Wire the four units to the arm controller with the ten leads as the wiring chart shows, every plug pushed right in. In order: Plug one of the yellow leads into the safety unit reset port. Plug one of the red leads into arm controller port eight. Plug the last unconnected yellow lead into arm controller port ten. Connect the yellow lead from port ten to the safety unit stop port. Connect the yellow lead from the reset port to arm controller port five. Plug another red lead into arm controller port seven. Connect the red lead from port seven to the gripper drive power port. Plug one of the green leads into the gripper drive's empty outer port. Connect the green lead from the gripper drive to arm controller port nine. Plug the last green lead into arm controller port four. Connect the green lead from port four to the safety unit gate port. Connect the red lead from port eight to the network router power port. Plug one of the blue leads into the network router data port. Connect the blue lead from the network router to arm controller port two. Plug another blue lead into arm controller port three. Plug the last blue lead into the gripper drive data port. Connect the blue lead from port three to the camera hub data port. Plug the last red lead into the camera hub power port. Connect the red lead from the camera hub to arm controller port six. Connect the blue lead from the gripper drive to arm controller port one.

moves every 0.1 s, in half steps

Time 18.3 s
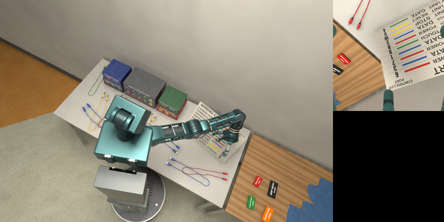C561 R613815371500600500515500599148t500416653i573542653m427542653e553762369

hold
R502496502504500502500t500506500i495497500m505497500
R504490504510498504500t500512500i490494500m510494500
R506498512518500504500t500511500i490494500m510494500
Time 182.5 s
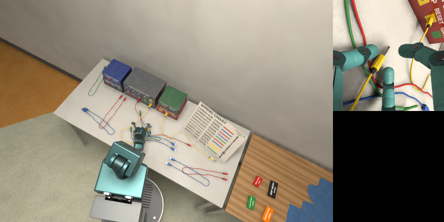C561 R490900428550556566586458470034t500475652i522513652m477513653e470866319

R498526494
hold
R498508498m501500500
Rt500499501
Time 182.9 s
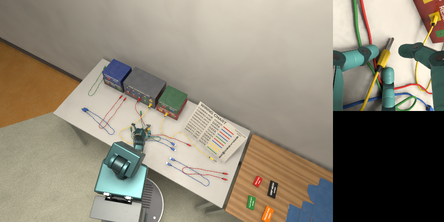C561 R490903428550555566586458469034t500475652i522513652m477513653e470866318

Rt500498501
hold
hold
R502508498498490500500t500501501i498499500m503498500
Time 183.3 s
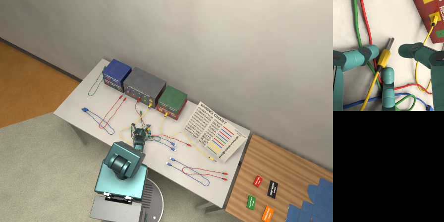C561 R490903428550555566586458470034t500476652i522513652m477513653e470866319

R502508498498478500500t500507500i493496500m508496500
R504508498498472502500t500511500i490494500m511494500
R506506498498474502500t500503499i496498499m504497498
R506504498500484500500t500507497i492495496m509495496
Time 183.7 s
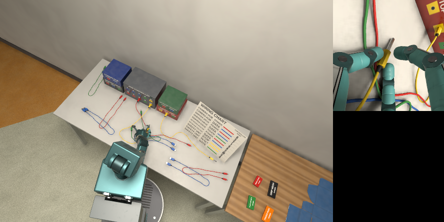C561 R490903428538556574590459485017t500483652i514508653m485509653e470866318

Rt500510495i488493493m512493493
R502502498
R502502498t500509497i493496497
Rm509495496
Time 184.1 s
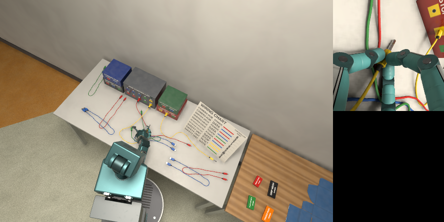C561 R490904428536556575590459488005t500485651i504502646m488507650e470866318

R502502500
hold
R502504500
hold
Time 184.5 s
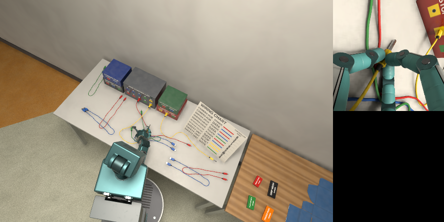C561 R490904427536556575590459487005t500485652i503502646m488507651e470866318

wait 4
R502502500
R502492498
R500482496
R498476496
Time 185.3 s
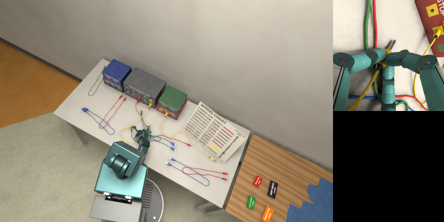C561 R490902427536556575590459488005t500485652i503502646m488507651e470866318

R496474496
R498474496
R498476496
R500486498
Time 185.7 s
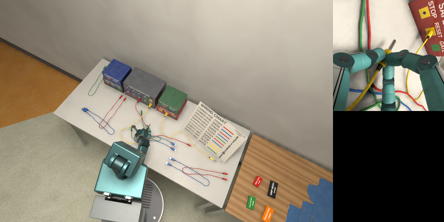C561 R490897426536556575590459488005t500485652i503502646m488507651e469866317

hold
R500498500
hold
R500498502500502500500
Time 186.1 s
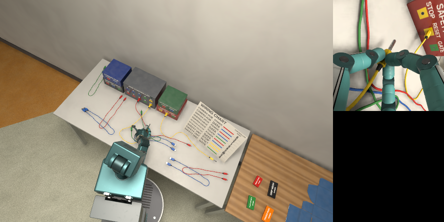C561 R490896426536556575590459488005t500485652i503502646m488507651e469866317

R508488512502504498500t500507497i501501501m508496496
R517474526504504498500i502501502m507496497
R527464545504506498500t500506498i503501502m506496497
R537464561506508498500
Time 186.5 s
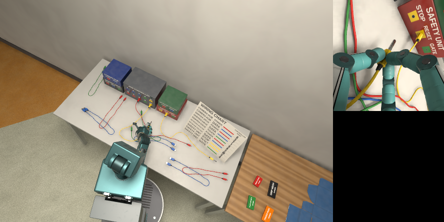C561 R492892430538554575589458484006t500485652i504503648m488507651e471865323

R543468567506510496500t500505498i502501501m506497497
R541480563506510496500
R533504551
R525526539502502500500
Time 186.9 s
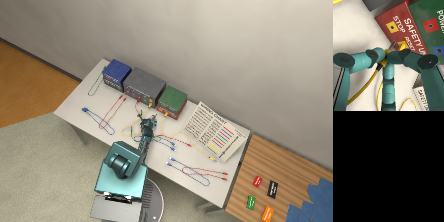C561 R502887445545550574587457476007t500485652i506504649m488507651e474864335

R519536532
R517538530
R515530530m505497498
R513522526
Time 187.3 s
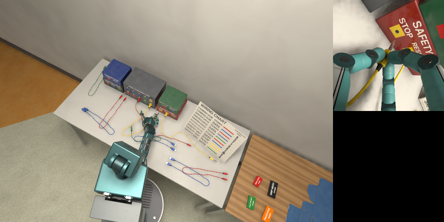C561 R506895452545550574587457476007t500485652i506504649m488507651e477862342

R508510516
hold
hold
hold
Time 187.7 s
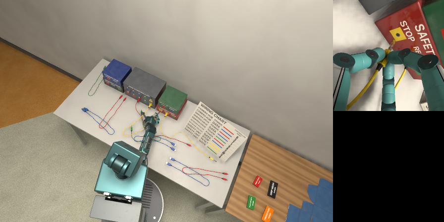C561 R507896454545550574587457476008t500485652i506504649m487507652e477861344

hold
hold
R506502510t500506497i499500500m507496497
R510502520t500507497i498499499m508496496
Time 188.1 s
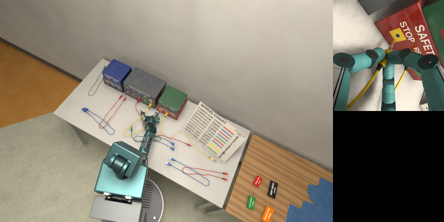C561 R508896455545550574587457476007t500485652i506504649m488507652e478861344

R510500520t500508497m509495496
R508500516i498499499
R506500512
R506498510
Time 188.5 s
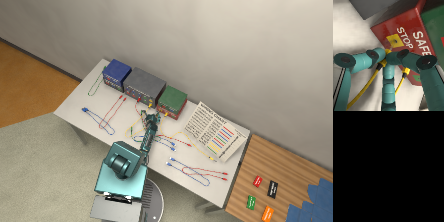C561 R509897458545550574587457476005t500486653i504503648m488507652e479860348

R506500508
R506502510
R504500510
R504498510
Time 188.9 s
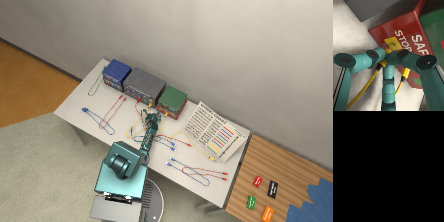C561 R510897460545550574587457476005t500486653i504502648m488507652e480859350

hold
hold
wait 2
R500500502502500498500t500506497m506497497
Rt500502499m502499499
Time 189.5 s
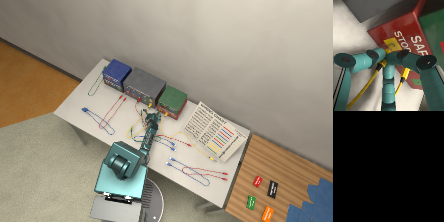C561 R510897460545549574587457476005t500486653i504502648m488507652e480859351

Rt500499500m499500500
Rt500499500i501501500
Rt500498500i502501500m499501500
R500502500t500498500i503502501m498501500
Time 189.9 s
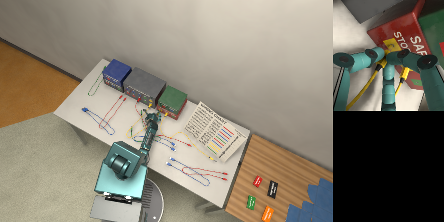C561 R510896461545549574587456476008t500484653i505503648m486508652e480859351

Rt500498500
Ri502501500
R500500498502500500500
R494504488512496494500i505503502
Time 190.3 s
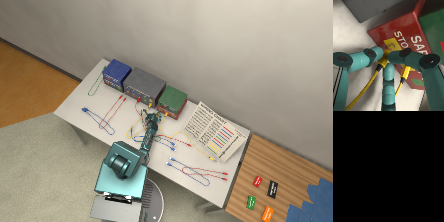C561 R510896461546547575586456475013t500482653i507504648m485509652e480859350

R489506476520492488500t500503499i506504504m502499500
R489510476520492488500t500504499i504502503m503498499
R494510484514494492500t500507497i497498499m507496497
R496510492508498496500t500508496i491495495m510494494
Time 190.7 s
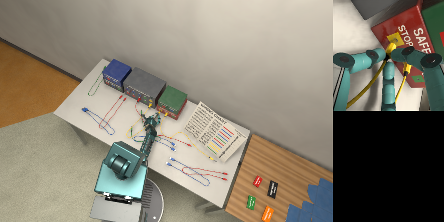C561 R508898456545534583584453474008t500487651i510506650m489506651e478862342

Rt500499501i501501501m500500501
Rt500501500i500500501m501500500
Rt500503499i498499499m504498498
hold
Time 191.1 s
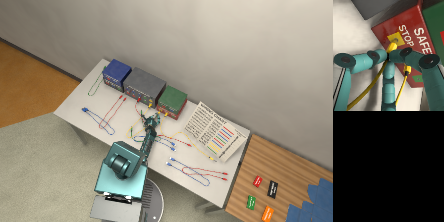C561 R508899456545533583584453474005t500489651i508505650m490506650e477862342

Rt500504499i495497498m505497498
Rt500503499i497499499m504498499
hold
Rt500503499i497498499
R500498500
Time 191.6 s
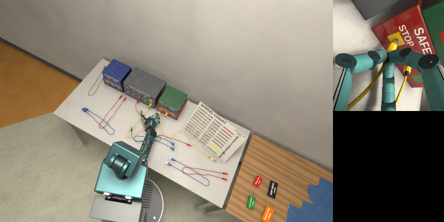C561 R508899456545534583584453474004t500489651i508505650m491505651e477862342

R500496500
R500494500t500504498i496498498m505497498
R502496502
hold
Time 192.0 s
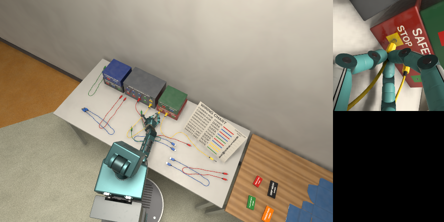C561 R508898456545534583584453474003t500489651i507504650m491505651e477862341

R504498506t500505498i496498498m505497497
R506498512t500504498
R508498516t500505498
R510498518i495497498m506496497
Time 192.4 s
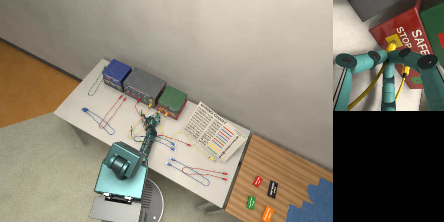C561 R509898458545534583584453474003t500489651i507504650m491505651e478862343

R510500518t500506497i494497497m507496496
R510498518t500507497m508495496
R508498516
hold
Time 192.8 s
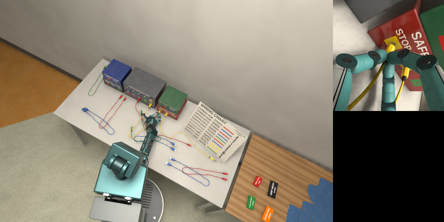C561 R510898459545534583584453474002t500489651i505503649m491505651e479861345

hold
R508500514
R510500518
R512498520
R512498520
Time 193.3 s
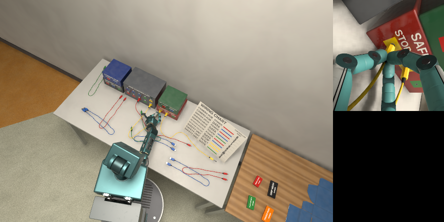C561 R510898460545534583584453474002t500489651i505503649m491505651e479860346

R508500516
hold
hold
hold
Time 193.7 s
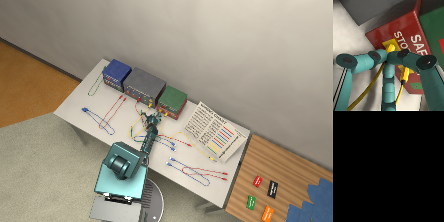C561 R511898461545534583584453474002t500489651i505503649m491505651e479860347

hold
hold
hold
R504500506
R502500502t500508496i494496496m511494494
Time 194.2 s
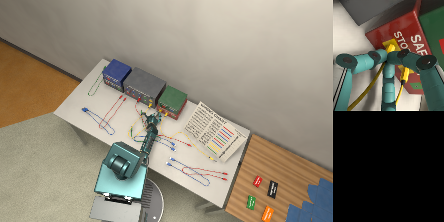C561 R511898461545534583584453474002t500489651i505503649m491505651e479860347

Rt500505497i497498498m507496496
Rt500498500i504502502m500500499
Rt500494501i509505503m495503501
Rt500493502i510506504m494503502
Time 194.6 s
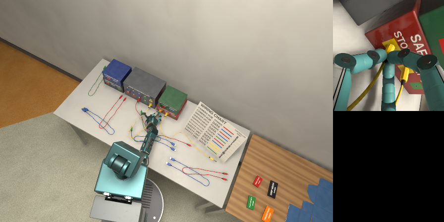C561 R511898461545534583584453474006t500487651i508504650m489506651e479860347

R500502502t500494501m494503502
R500500498i505503501
R496492492t500497500i504502500m496502500
R494484486498500500500
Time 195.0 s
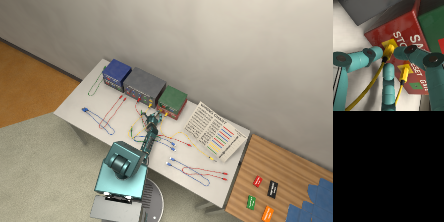C561 R511898461545534583584453474020t500481652i515509652m484509653e479860346

R488476480492500504500t500498500
R485468476484500508500
R485468476482500508500
R490474478484500508500
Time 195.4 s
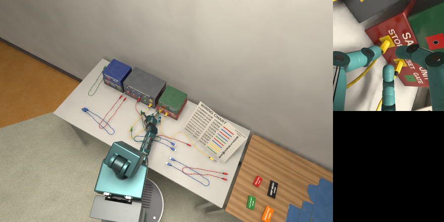C561 R508892456543542580586454477025t500479653i518510652m482510652e478861343

R492482484488500506500
R494486488492500504500
R496492494
R500498498
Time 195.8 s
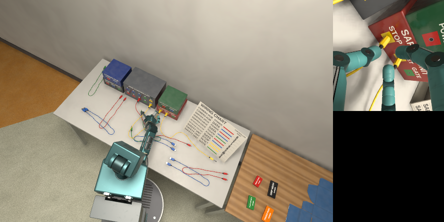C561 R506888453541550576588456481025t500479653i518510652m482511652e478861343

hold
hold
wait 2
R502506508506500498500t500502499i499499499m502499499
R506514514510500496500t500505498i494497497m506497497
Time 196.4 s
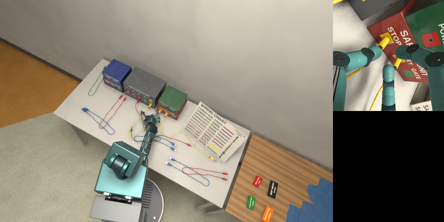C561 R507889454542547578587456480023t500480652i517510652m483510652e478861343

R508518516512500494500t500501500i499500500m501500500
R510518518514500494500t500503499i496498499m504498499
R508520518514500494500t500505498i494496497m506496497
R508520518512500494500t500500501i501500501m500500501
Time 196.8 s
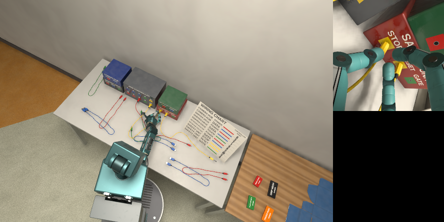C561 R509893458544537582585454475011t500485650i512507650m488507650e478861343

R506520514508500496500t500500501i500500501m500500501
R504520508504500498500t500496502i505503503m495503503
R504520504t500498501m497501502
R504518504i502501501m498501501
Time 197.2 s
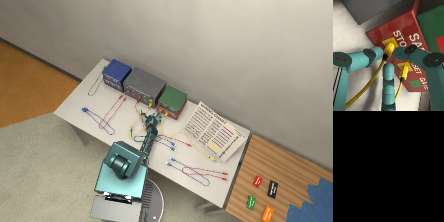C561 R510897460545534583584453474019t500482652i516509652m484509653e479861345

R502510504
hold
hold
Rt500503500i498499500m503498500
Rt500506500i496497500m505497500
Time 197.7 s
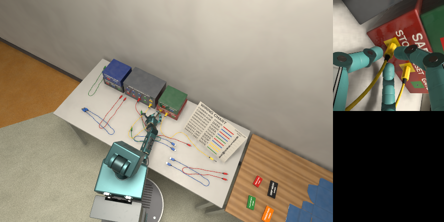C561 R510898460544534583584453474018t500483653i515509653m485509653e479860346

hold
Rt500505500i495497500m504497500
Rt500503499i497498499m503498499
Rt500506497i493496496m507496496
